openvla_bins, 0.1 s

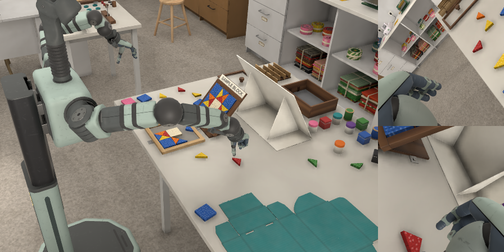R 195 97 1626, 0 82 58, 59 -46 66, 23, tips 12 14 104, 12 64 105, 6 36 62, -9 34 56. L -309 -332 2003, -1 82 57, -79 34 -51, 81, tips 13 10 103, 18 -89 104, 3 -89 105, -11 -90 102. Base. Camera 1929, 0 -82 -57

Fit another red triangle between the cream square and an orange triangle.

128 130 131 128 128 128 74 128 128 128 128 128 128 128 128 128 128 128 128 128 128 128 128 128 128 255 128 128 128 128 128 128 128 128 128 128 128 128 128 128 128
